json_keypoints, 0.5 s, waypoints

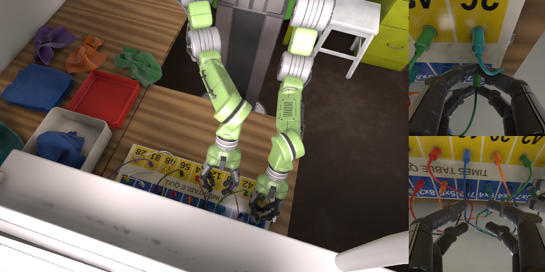R 645 77 164, 47 5 -88, -10 99 0, 26, tips 18 -21 146, 18 21 147, -18 21 146, -18 -21 146. L 661 227 80, 53 0 -85, 1 100 0, 0, tips 18 6 147, 18 -7 147, -18 -9 147, -18 9 147. Base. Camera 911 99 942, -46 -13 -88, -30 95 2
{"right": {"points": [589.4, 71.1, 269.6, 647.5, 54.0, 163.6, 642.9, 99.5, 163.5], "thumb": [18.3, -20.8, 146.3], "index": [18.4, 20.9, 146.7], "middle": [-18.4, 20.6, 146.3], "ring": [-18.4, -21.3, 146.3]}, "left": {"points": [597.0, 227.1, 181.2, 660.8, 236.6, 79.6, 660.7, 216.6, 79.6], "thumb": [18.3, 5.8, 146.7], "index": [18.4, -6.6, 146.6], "middle": [-18.4, -9.3, 147.3], "ring": [-18.4, 8.5, 146.9]}, "base": [0.0, 0.0, 0.000]}

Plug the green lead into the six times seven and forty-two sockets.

{"right": {"points": [589.0, 70.8, 270.0, 647.1, 53.5, 163.9, 642.5, 99.5, 163.9], "thumb": [18.3, -20.9, 146.7], "index": [18.4, 20.6, 146.5], "middle": [-18.4, 21.1, 146.7]}, "left": {"points": [593.5, 226.4, 155.9, 656.9, 235.9, 54.0, 656.8, 215.9, 54.0], "thumb": [18.3, 2.4, 144.7], "index": [18.4, -1.0, 143.9], "middle": [-18.4, -1.7, 144.5], "ring": [-18.4, 1.2, 144.1]}, "base": [-0.2, 0.0, 0.000]}
